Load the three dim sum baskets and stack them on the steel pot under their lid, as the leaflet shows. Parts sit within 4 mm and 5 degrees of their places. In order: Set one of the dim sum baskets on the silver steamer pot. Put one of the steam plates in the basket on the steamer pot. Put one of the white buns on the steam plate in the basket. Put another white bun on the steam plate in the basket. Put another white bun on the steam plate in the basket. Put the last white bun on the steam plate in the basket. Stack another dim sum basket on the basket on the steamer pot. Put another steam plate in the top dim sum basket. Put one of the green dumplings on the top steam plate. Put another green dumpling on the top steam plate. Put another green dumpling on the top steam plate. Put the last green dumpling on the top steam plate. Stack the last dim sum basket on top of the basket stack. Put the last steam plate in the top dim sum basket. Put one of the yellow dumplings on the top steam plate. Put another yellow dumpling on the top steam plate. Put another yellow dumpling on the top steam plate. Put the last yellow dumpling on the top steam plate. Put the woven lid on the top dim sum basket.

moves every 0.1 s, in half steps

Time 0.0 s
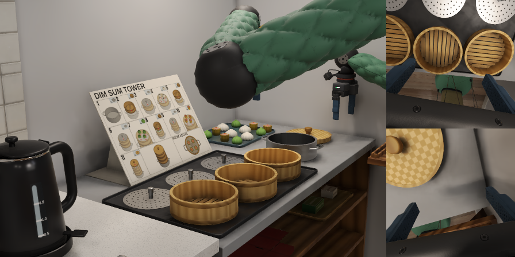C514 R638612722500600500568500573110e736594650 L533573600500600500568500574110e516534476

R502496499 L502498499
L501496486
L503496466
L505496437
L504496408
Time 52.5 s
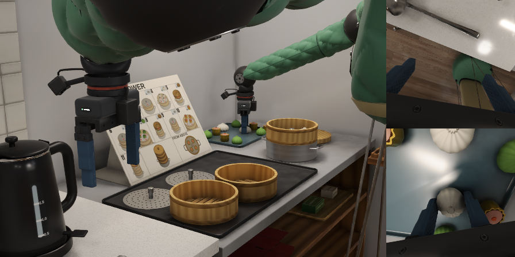C514 R549632749500600500520500598043e638524675 L465571449500600500546500589110e498495328

hold
hold
R501496498502500501497
R501496498502500501496
R502492497500500500508
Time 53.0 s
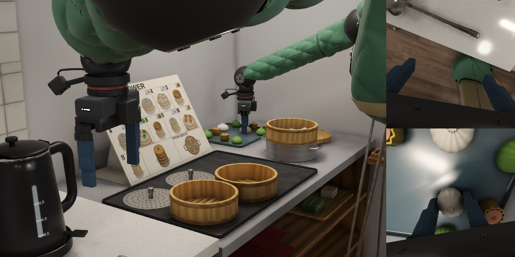C514 R549632749500600500520500598040e638524675 L465571449500600500546500589110e498495328

R504476493500502500508
R506454485500506500500
R519432462500520500500
R530420437499536502500
R543420419499546502500
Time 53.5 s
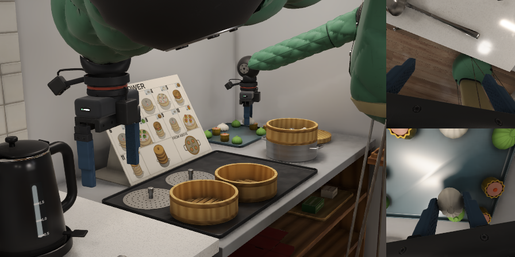C514 R553619742500600501534500594040e651515676 L465571450500600500546500589110e498494328

R547430407498552499500
R544436403498556499500
R545438403497556501500
R546438404497554501500
R547438403498556499500
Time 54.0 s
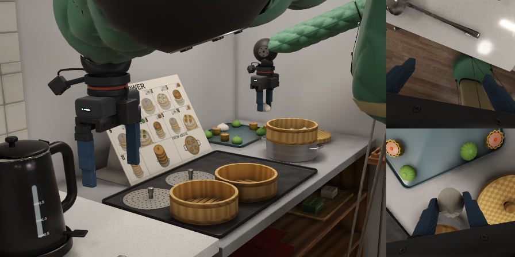C514 R565602716500600500576500565040e674496674 L465571449500600500545500589110e498495329

R547436403500558500500
R547440403499556502500
R549450399497556501500
R547470403498556499500
R534520430498542499500
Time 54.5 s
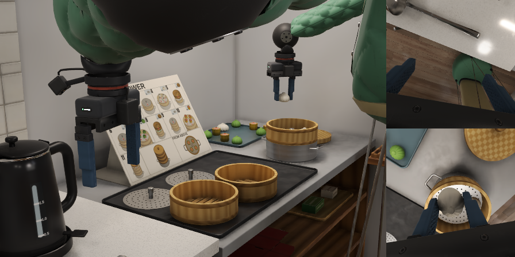C514 R578589690500600501599500517040e690477669 L466570449500600500545500589110e498495329

R518564460498522499500
R507566483498510499500
R503546495
R503520499
R504504497
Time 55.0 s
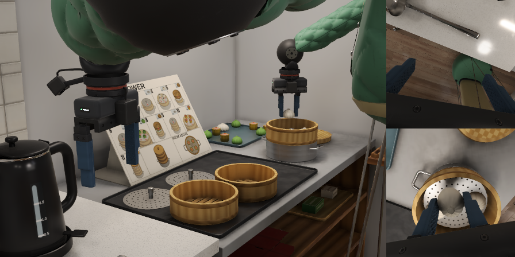C514 R580602685500600499600500506040e687481670 L465571450500600500546500589110e498495329

hold
hold
hold
hold
R498498499
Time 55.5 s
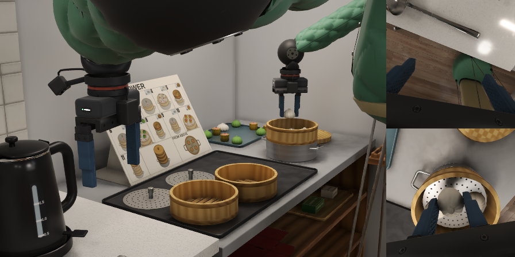C514 R581602685500600500600500506040e687481670 L465571449500600500546500589110e498495329

R498498499
hold
hold
hold
R505500496
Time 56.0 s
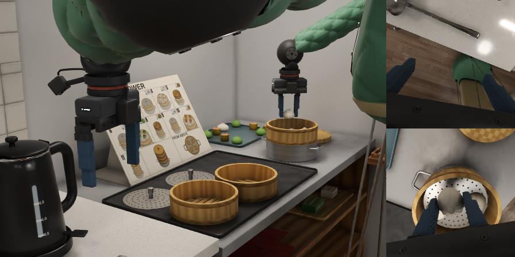C514 R580602685500600500600500506040e687482670 L465571449500600500546500589110e498495329

R505504496501500503500
R504512497
R501520498
R499532497
R501538498
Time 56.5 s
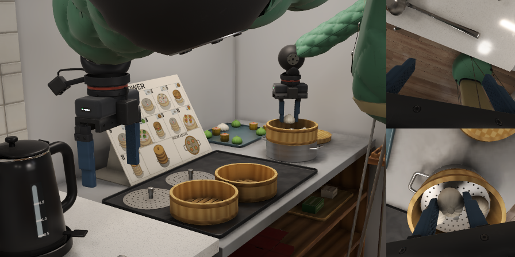C514 R581608685499600500600501506040e686484670 L465571449500600500545500589110e498495329

R503536499
R501530498
R502520497
R502512497
R501504498
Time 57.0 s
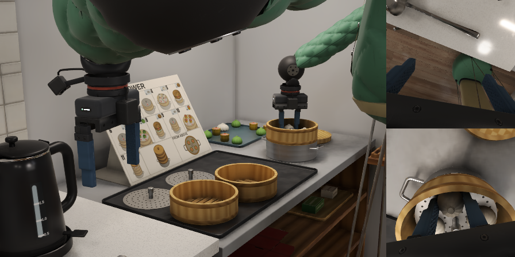C514 R581616685499600500600501506040e684488671 L465571449500600500546500589110e498495329

R501498498500500500517
hold
hold
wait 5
R502496497
hold
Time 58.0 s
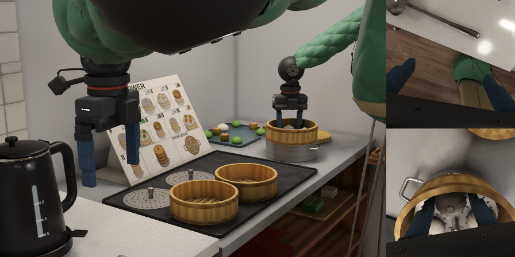C514 R581616685499600500600501506057e684488671 L465571449500600500546500589110e498495329

hold
hold
R501476498
R501450498
R498418503500498500500
R490398513500496500500
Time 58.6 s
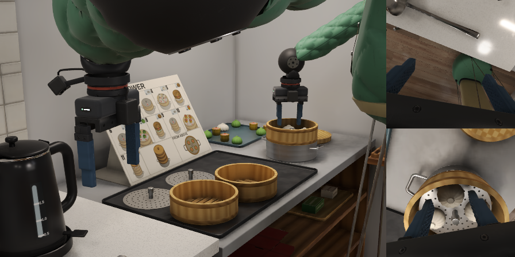C514 R580607686499600500600501507057e687483670 L465571449500600500546500589110e498495329

R469418543501490498500
R447458571500482500500
R434498589500478500500
R431522599500476500500e427578524
R432532597501476498500e419578522
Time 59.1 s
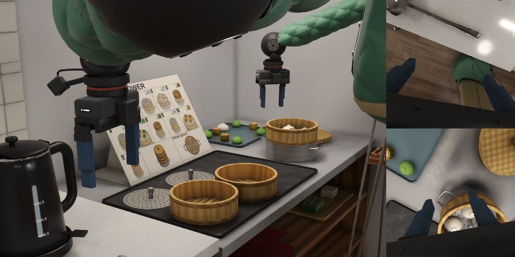C514 R567598705500600499597501523057e678492673 L465571449500600500545500589110e498495329

R431528595503478499500e414574519
R436530590502478501500e409572516
R435528592502476501500
R432528593503476499500
R431530595503478499500
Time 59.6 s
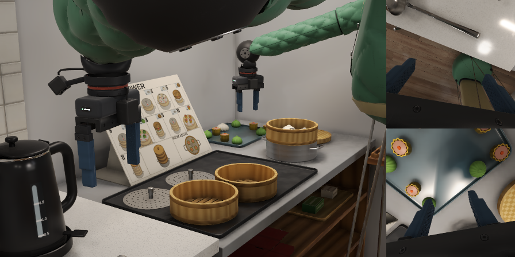C514 R548607732500600499590500543057e654510677 L466570449500600500546500589110e498495328

R431532595503478499500
R432534593504478500500
R439538585504478500500
R450542573504482500500
R468540546503488499500e377532478
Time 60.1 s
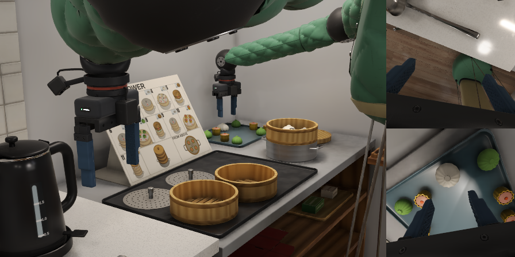C514 R531618756500600499580500560057e621525674 L465571449500600500546500589110e498495328

R485532519503494499500e419518480
R499516506
hold
R504496497502500501500
hold
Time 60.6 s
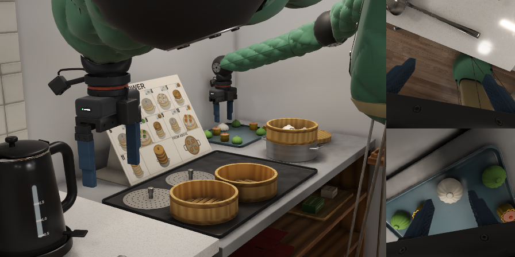C514 R529623759500600500578500563057e613526673 L466570449500600500546500589110e499494328

hold
hold
hold
R499508497
R501522498
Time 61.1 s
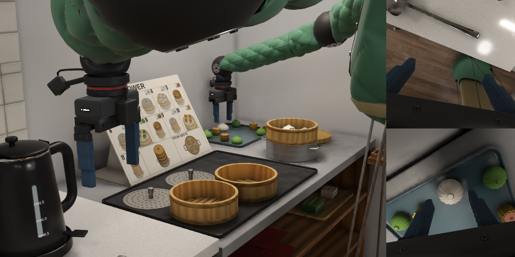C514 R528624759500600500578500562057e612527673 L465571449500600500545500589110e498494328

R499528497
R501528498
R500524496
R502516497
hold
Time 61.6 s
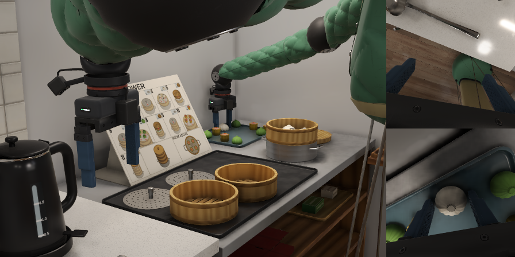C514 R528631759500600500578500562057e607531670 L465571449500600500546500589110e498494328

R502498497
R502494497500500500497
hold
R502496497
R502496497500500500497
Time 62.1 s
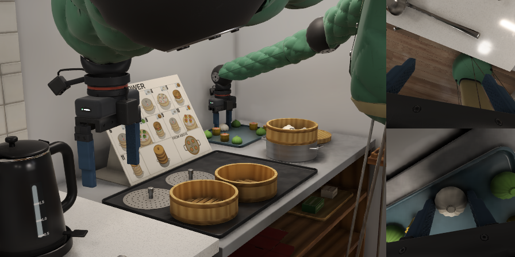C514 R528632759500600500578500562054e606531670 L465571449500600500546500589110e498494328

hold
R502496497500500500497
hold
R502496497502500501497
hold
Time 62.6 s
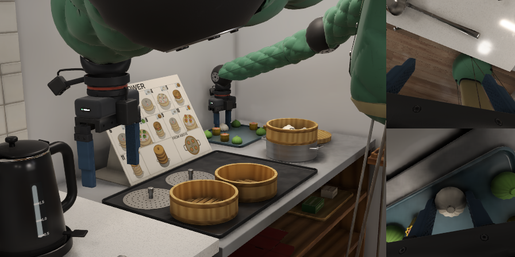C514 R528632759500600500578500563047e607531670 L465571449500600500546500589110e498494328

hold
R502496497500500500497
hold
hold
R505474491500502500497
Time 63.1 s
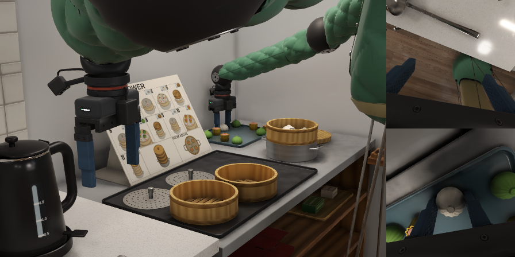C514 R528632759500600500578499562044e607531670 L465571449500600500546500589110e498494328

R511450481
R527436460499508502500
R537434438499512502500
R548436421500514500497e601456520
R555442405500516500496
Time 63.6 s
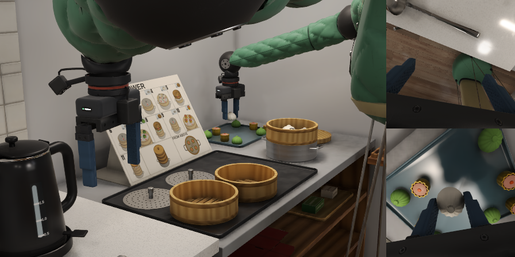C514 R536616744500600501584499555041e633522676 L466570449500600500545500589110e499494328

R560450392497520501508
R559456389497520501508
R564460385498520499500
R564462385498520499500
R562462388497522501500
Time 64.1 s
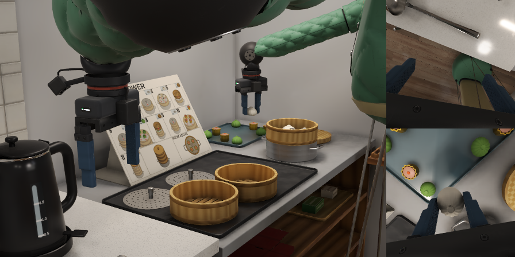C514 R553605714500600501592499538040e663506676 L465571449500600500545500589110e498495329

R562462388497522501500
R563462386497520501500
R563464386498520499500
R565466383500522500500
R563472386500520500500
